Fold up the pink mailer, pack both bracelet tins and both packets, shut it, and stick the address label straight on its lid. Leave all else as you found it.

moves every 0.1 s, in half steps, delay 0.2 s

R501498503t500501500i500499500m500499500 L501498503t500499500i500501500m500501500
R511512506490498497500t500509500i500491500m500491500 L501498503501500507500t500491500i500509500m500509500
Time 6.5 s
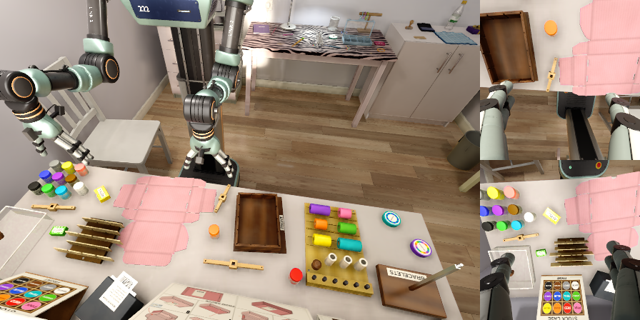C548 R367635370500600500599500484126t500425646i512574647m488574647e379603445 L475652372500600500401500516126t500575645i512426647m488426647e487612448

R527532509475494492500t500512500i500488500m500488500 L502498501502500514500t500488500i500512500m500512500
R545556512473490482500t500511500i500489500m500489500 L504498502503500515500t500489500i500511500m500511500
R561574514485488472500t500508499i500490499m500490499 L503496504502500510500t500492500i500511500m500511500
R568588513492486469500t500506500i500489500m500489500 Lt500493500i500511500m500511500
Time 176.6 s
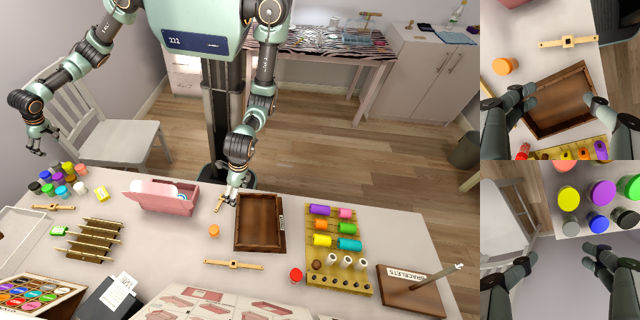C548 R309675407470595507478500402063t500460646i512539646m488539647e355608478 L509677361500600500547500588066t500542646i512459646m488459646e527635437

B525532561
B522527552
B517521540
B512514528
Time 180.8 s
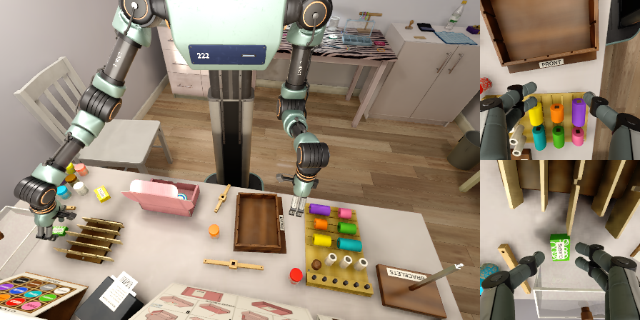C548 R339700342469595501497500400037t500473645i512527646m488527646e389616409 L550677355500600500525500597066t500542646i512459646m488459646e549635433

R497512501i500502500m500502500
hold
hold
hold
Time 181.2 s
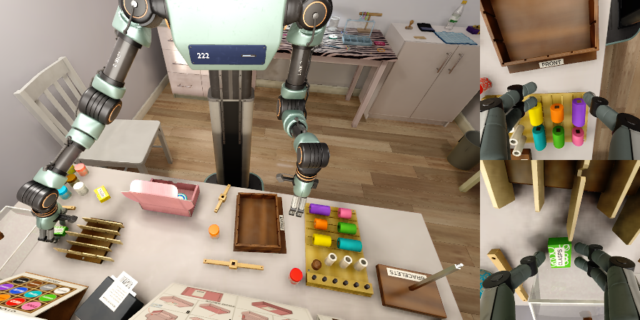C548 R338703342469595501497500400042t500470646i512529647m488529646e390615407 L550677355500600500525500597066t500542646i512459646m488459646e549635433

Rt500505500i500496500m500496500
Ri500495500m500495500
Rt500505500i500495500
Rt500505500i500495500m500495500
Rt500505500i500495500m500495500
Rt500505500i500495500m500495500
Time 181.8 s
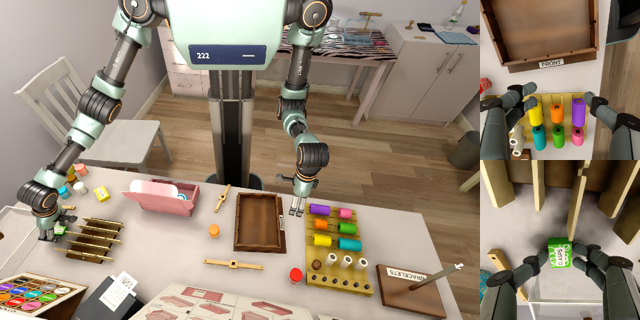C548 R338703342469595501497500400032t500475646i512525647m488525646e390615407 L550677355500600500525500597066t500542646i512459646m488459646e549635433

Rt500501500i500499500m500499500
R501498503t500504498i500497499m500498499
Rt500508497i500495498m500495498
Rt500510497i500493498m500494498
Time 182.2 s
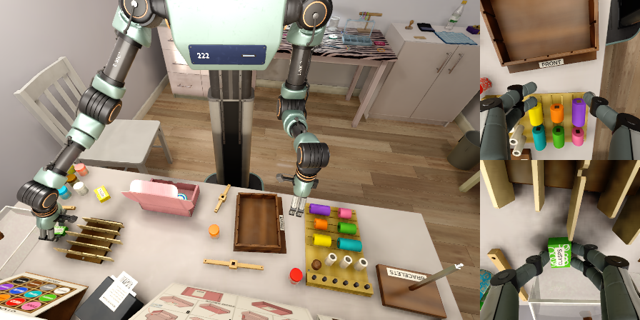C548 R338703342469595501497500400028t500478646i512522647m488522647e390615407 L550677355500600500525500597066t500542646i512459646m488459646e549635433

Rt500509497m500494498
Ri500493498m500493498
hold
hold
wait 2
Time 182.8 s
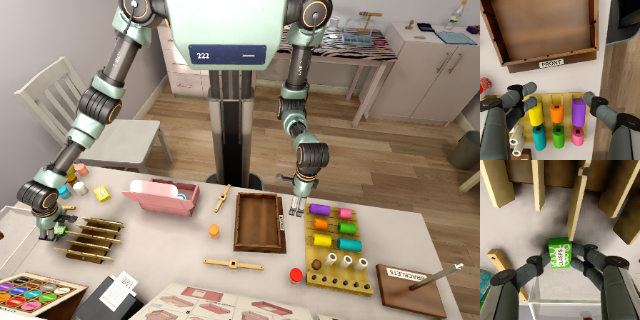C548 R338703342469595501497500400025t500479645i512522646m488522646e390615407 L550677355500600500525500597066t500542646i512459646m488459646e549635433

R501494503
R503480504
R502464501
R502454501
R501450503
R501456503
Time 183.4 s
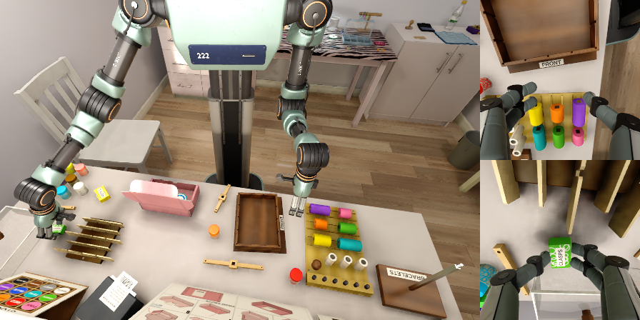C548 R338697342469595501498500400025t500479645i512522646m488522646e387615410 L550677355500600500525500597066t500542646i512459646m488459646e549635433

R502464501
R502478501
hold
hold
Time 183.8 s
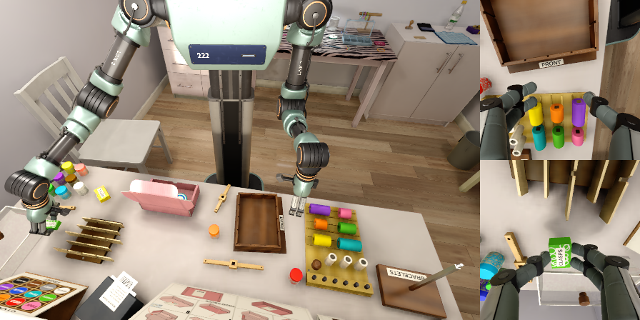C548 R338690342469595501498500400025t500479645i512522646m488522646e385615414 L550677355500600500525500597066t500542646i512459646m488459646e549635433

hold
R519494519494490503500
R539490538486482506500
R555488555479474509500
R560484558475470509500
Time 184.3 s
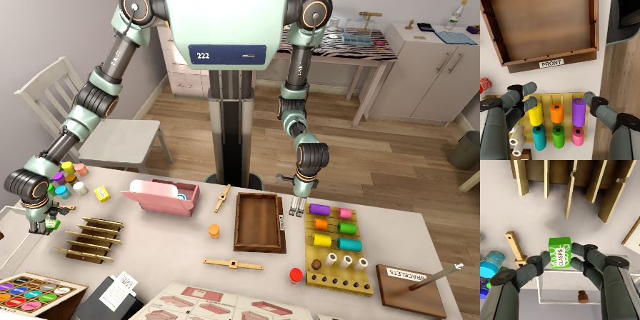C548 R339690343468595499500498400025t500480645i512522646m488522646e384615417 L550677355500600500525500597066t500542646i512459646m488459646e549635433

R566486564475468509500
R571486564474466511500
R573488567471464512500
R576486571471462512500
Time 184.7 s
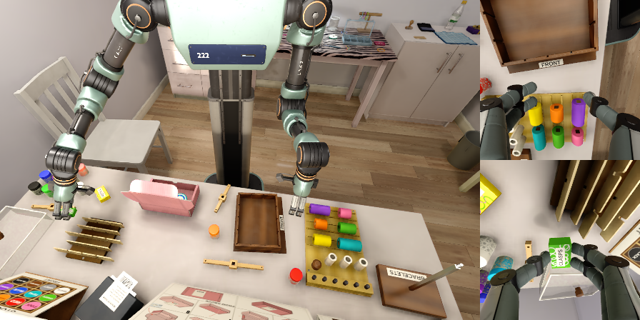C548 R353687356464589473524481405025t500480645i512522646m488522646e375610450 L550677356500600500525500597066t500542646i512459646m488459646e549635433

R582486576469460511500
R580486576469460511500
R572488569472464510500
R564488563474466511500
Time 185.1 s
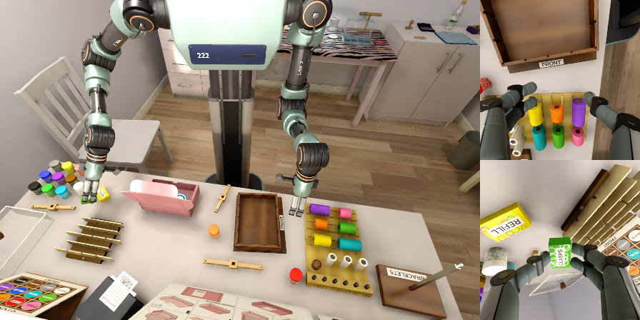C548 R369685370468578446550465421025t500480645i512522646m488521646e371597470 L550677355500600500525500597066t500542646i512459646m488459646e549635433

R564488558478466511500
R565488557483466511500
R568488551485464512500
R569490540496462512500
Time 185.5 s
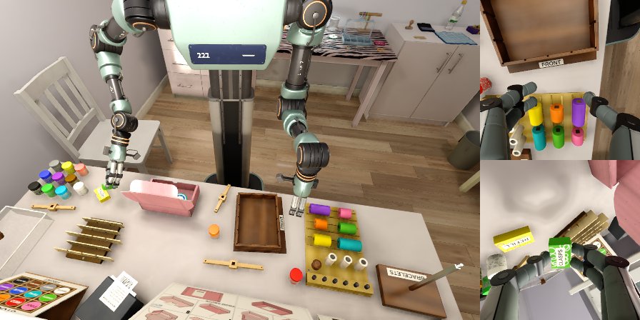C548 R383682382478565427570458442025t500480645i512522646m488521646e377593484 L550677356500600500525500597066t500542646i512459646m488459646e549635433

R566490525513462514500
R562490512522464514500
R553494503525468513500
R542496497528474512500
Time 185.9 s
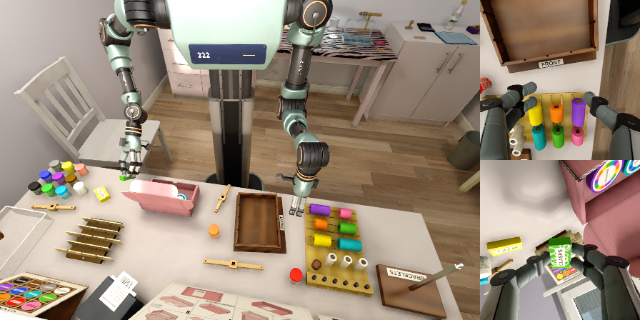C548 R397680389492565424586466462025t500480645i512522646m488521646e380589489 L550677356500600500525500597066t500542646i512459646m488459646e549635433

R539496493528476510500
R539496493530476511500
R545498492536474514500
R550498490540472514500
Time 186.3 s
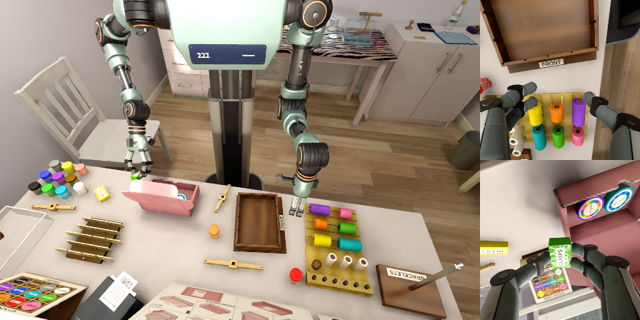C548 R406680389499578437594479473025t500480645i512522646m488521646e378592486 L550677355500600500525500597066t500542646i512459646m488459646e549635433

R557498489540468514500
R562498489539464516500
R564498490529462513500
R558500492514466507500
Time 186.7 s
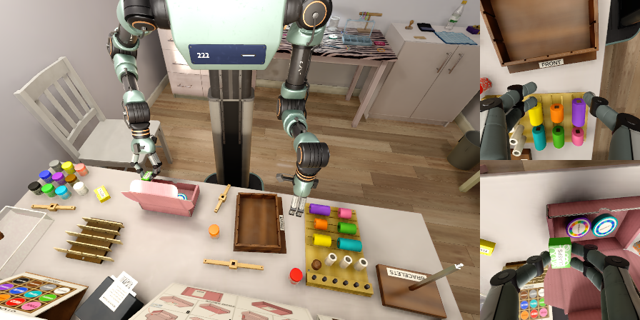C548 R416680387501592460599494490025t500480645i512522646m488521646e396611483 L550677355500600500525500597066t500542646i512459646m488459646e549635433

R539502495503476504500
R515502501
hold
hold
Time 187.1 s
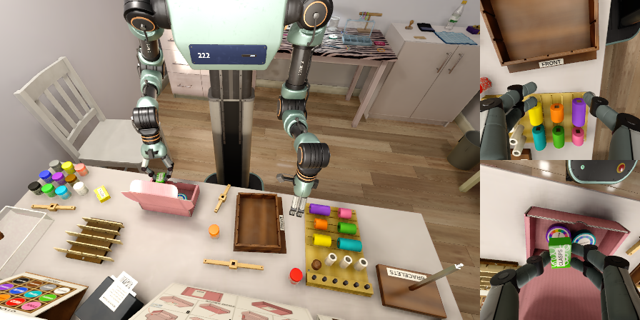C548 R426680385503595469600500510025t500480645i512522646m488521646e412620482 L550677355500600500525500597066t500542646i512459646m488459646e549635433

hold
hold
hold
R499500502
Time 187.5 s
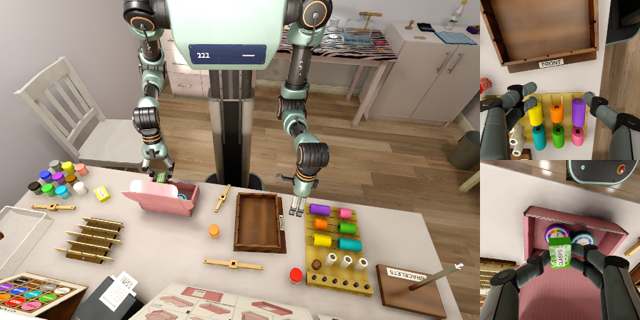C548 R426681386503595469600500510025t500480645i512522646m488521646e412620482 L550677355500600500525500597066t500542646i512459646m488459646e549635433

hold
hold
R500502500
R502516496
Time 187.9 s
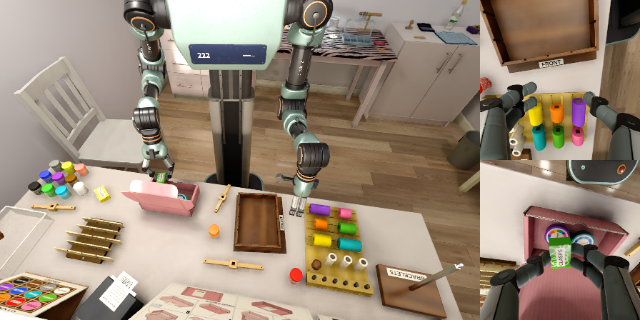C548 R426681386503595469600500510025t500480645i512522646m488521646e412620482 L550677355500600500525500597066t500542646i512459646m488459646e549635433

R503534490500498500500
R502544488
R502544488
R501538489
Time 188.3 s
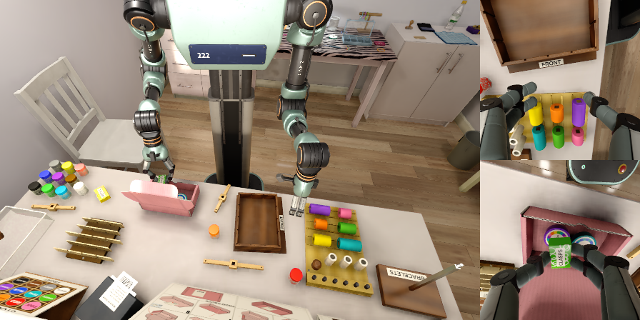C548 R426686384504595469599500510025t500480645i512522646m488521646e415622480 L550677356500600500525500597066t500542646i512459646m488459646e549635433

R500530491
R501522494
R503520495t500507498
R503518495
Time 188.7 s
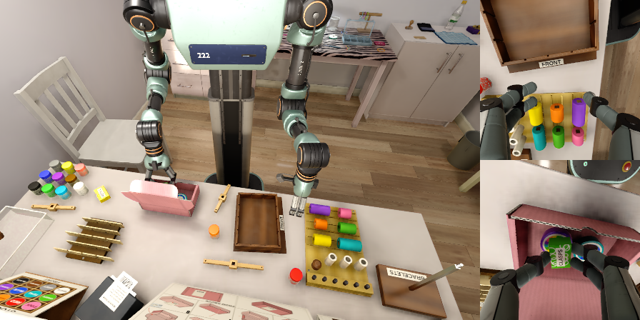C548 R426693382504595469599500510025t500480645i512522646m488521646e418624477 L550677355500600500525500597066t500542646i512459646m488459646e549635433

R500516496
R501510498
R500502500
hold
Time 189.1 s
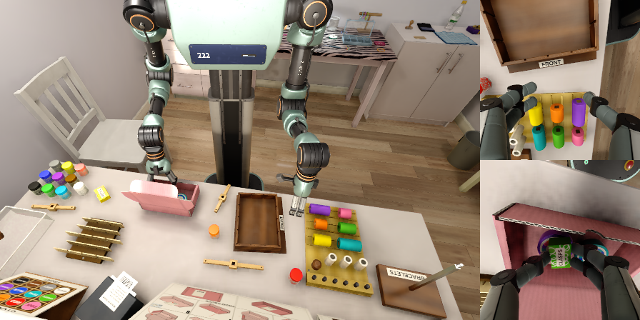C548 R426697380504595469599500510025t500479645i512521646m488521646e420625476 L550677355500600500525500597066t500542646i512459646m488459646e549635433

hold
Rt500505499i500495499m500495499
Rt500502500i500498500m500498500
Rt500499500i500501500m500501500
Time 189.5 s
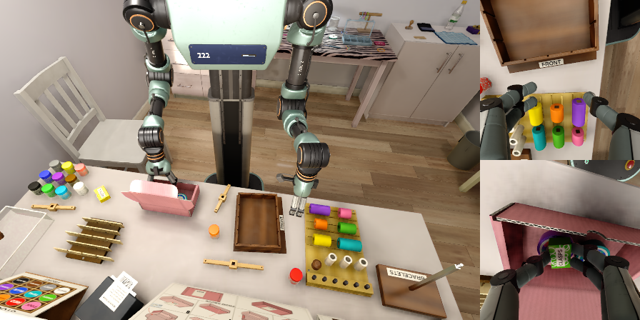C548 R427697380504595469599500510025t500479645i512521646m488521646e420625476 L550677355500600500525500597066t500542646i512459646m488459646e549635433

Rt500498500i500502500m500502500
Rt500497500i500504500m500504500
Rt500497500i500504500m500504500
Rt500497500i500502500m500502500
Ri500501500m500501500
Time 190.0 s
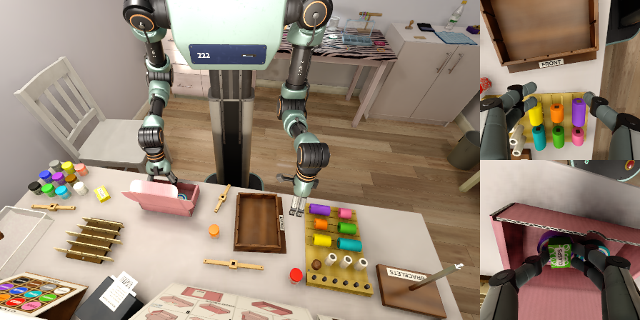C548 R426697380504595469599500510031t500476646i512524647m488524647e420625476 L550677355500600500525500597066t500542646i512459646m488459646e549635433

Rt500498500
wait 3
R501496503
R501480507
R500462513
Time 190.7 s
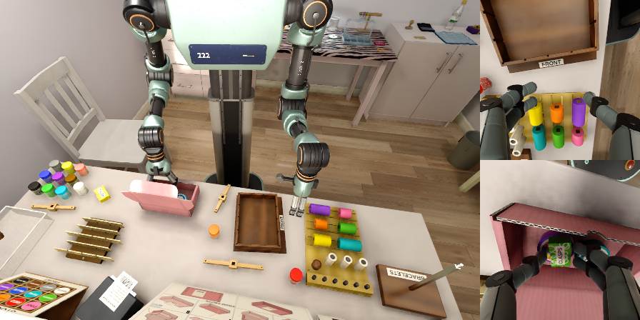C548 R426697380504595469599500510036t500473646i512526647m488526647e420625476 L550677355500600500525500597066t500542646i512459646m488459646e549635433

R498442521
R497434523
R498434521
R499446520
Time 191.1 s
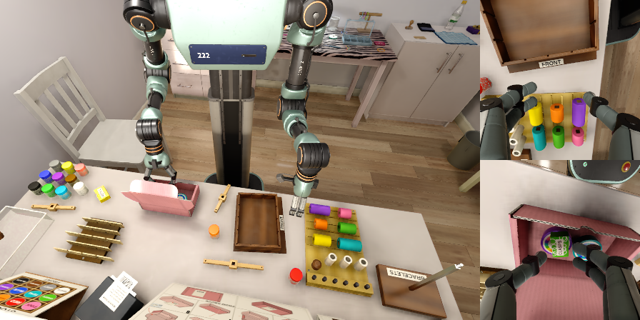C548 R426687384503595469599500510036t500473646i512526647m488526647e415622480 L550677355500600500525500597066t500542646i512459646m488459646e549635433

R500466513
hold
hold
hold
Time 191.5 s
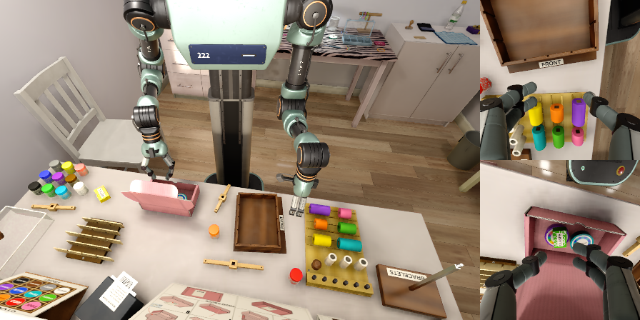C548 R426679386504595469599500510036t500473646i512526647m488526647e411619482 L550677356500600500525500597066t500542646i512459646m488459646e549635433

hold
R498494526509512500500t500497500i500504500m500504500
R497490557519522499500t500488500i500512500m500512500
R497486589531534496500t500482500i500518500m500518500
R494484607539542495500
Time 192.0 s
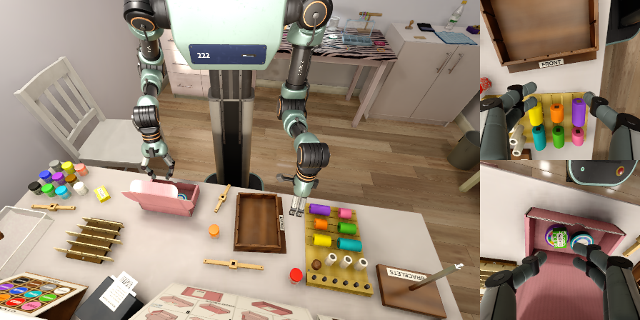C548 R426679389502596473600499505040t500471646i512528647m488528647e411618484 L550677355500600500525500597066t500542646i512459646m488459646e549635433

R488480613541546499500
R482480617544550503500
R471482611546550511500
R461482606547550518500
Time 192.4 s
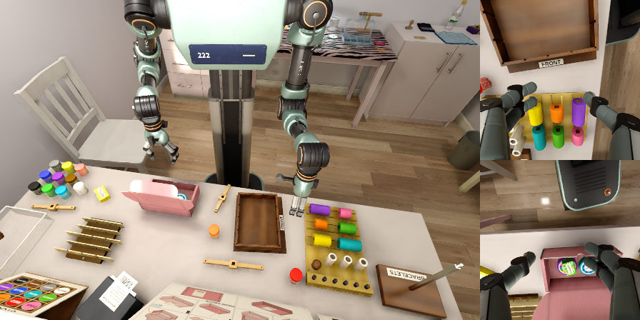C548 R424676412500600499597500475072t500455646i512544647m488543647e403610489 L550677356500600500525500597066t500542646i512459646m488459646e549635433

R450484591543548525500
R437488578538546531500
R425492558532546537500
R413494541527546543500
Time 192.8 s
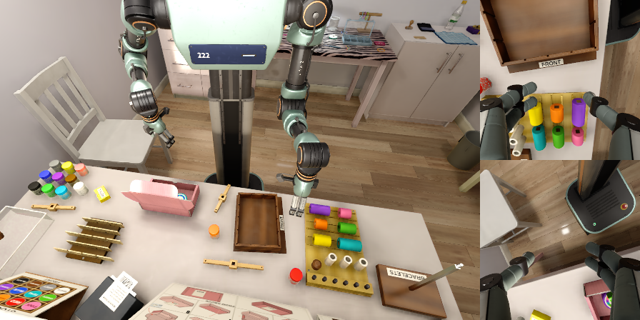C548 R415672433492595531581525447073t500454646i512544647m488544647e388602486 L550677356500600500525500597066t500542646i512459646m488459646e549635433

R408498517521546547500
R402502498514546550500
R399506477505548550500
R400508459496548547500
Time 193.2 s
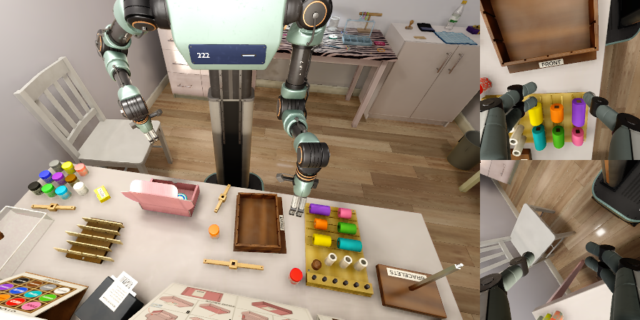C548 R399671440479584550553552434073t500454646i512544647m488544647e377598478 L550677356500600500525500597066t500542646i512459646m488459646e549635433

R406508442488548545500
R413510430481548544500
R423510419475548539500
R432512410468548535500
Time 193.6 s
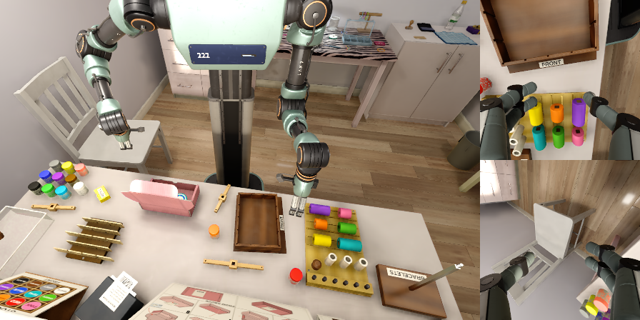C548 R376673431471576559501562421073t500454646i512544647m488544647e367596462 L550677355500600500525500597066t500542646i512459646m488459646e549635433

R443514401464550531500
R461518396459548526500
R482518391458546521500
R501518386456546515500
